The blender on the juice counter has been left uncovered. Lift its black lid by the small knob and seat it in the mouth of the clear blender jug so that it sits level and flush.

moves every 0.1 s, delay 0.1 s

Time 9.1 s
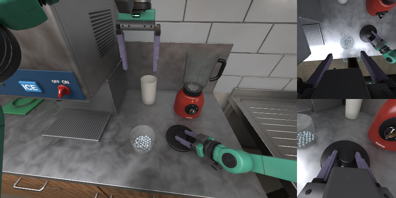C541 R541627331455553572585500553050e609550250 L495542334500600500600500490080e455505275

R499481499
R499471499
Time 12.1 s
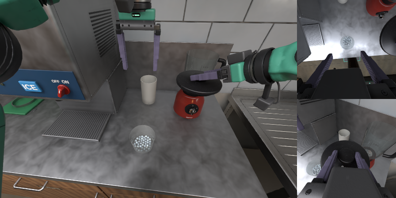C541 R543546338461553575589500546050e596511226 L495542334500600500600500490080e455505275

R511458530501504500500
R515468538501504500500
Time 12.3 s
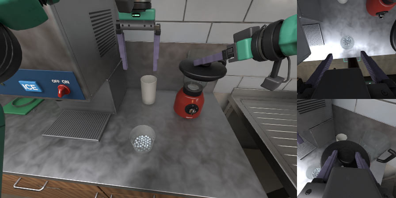C541 R545536343463553576590500544050e592508228 L495542334500600500600500490080e455505275

R518481545501505500500
R519493550501505500500e495506544
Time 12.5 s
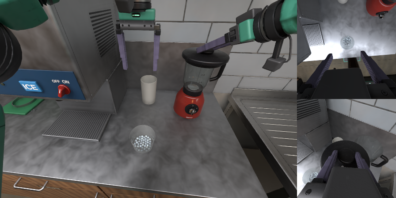C541 R548530352465554577591500542050e589506234 L495542334500600500600500490080e455505275

R520499551501505500500e497514548
R521501550501505500500e496518547
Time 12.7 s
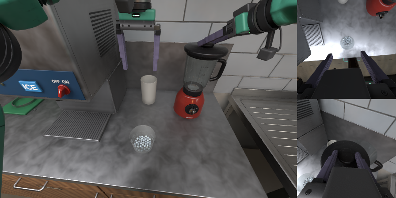C541 R552530363467554578592500539050e587506243 L495542334500600500600500490080e455505275

R519503545502504500500e496523545
R516506537502504500500e499527540
